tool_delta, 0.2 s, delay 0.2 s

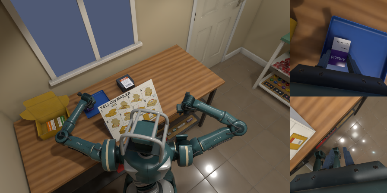R 208 1081 685, -1 98 22, 100 0 4, 28. L -504 1213 849, -22 94 27, 80 1 61, 49. Base. Camera 2095, -4 79 61, 100 5 0

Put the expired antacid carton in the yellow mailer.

L514492439500500500496 B500500500
